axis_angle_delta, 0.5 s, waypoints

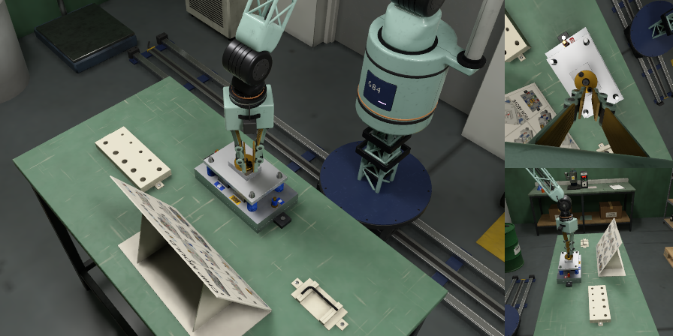R 768 30 153, 0 0 -100, -78 62 0, 17. Base. Camera 1390 741 1198, -44 -50 -75, -74 67 -1

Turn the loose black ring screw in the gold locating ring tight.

position: -0.9 0.3 0.0; rotation: 0.00 0.00 1.00 47.8
base: 0.0 0.0 0.0
